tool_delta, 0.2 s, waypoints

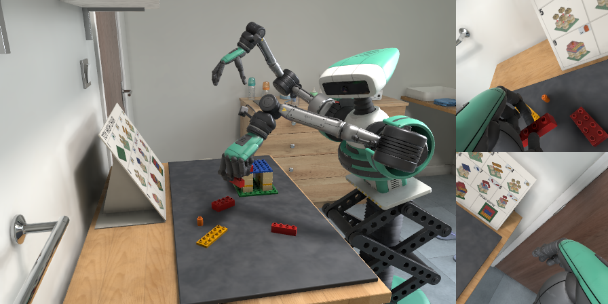R 7 202 1453, 0 100 1, -98 0 -18, 96, tips 15 -12 123, 21 106 124, 4 106 125, -13 107 122, -28 104 102. L 19 394 904, 0 100 0, 82 0 57, 4, tips 18 -33 106, 19 -59 109, 7 -45 63, -10 -43 56, -22 -42 51. Base. Camera 513, 0 32 95, 100 1 0

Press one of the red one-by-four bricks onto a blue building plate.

R499500500t500500500 L500500500500500500496t502483490i503518488r500500500l500500500 B500500500
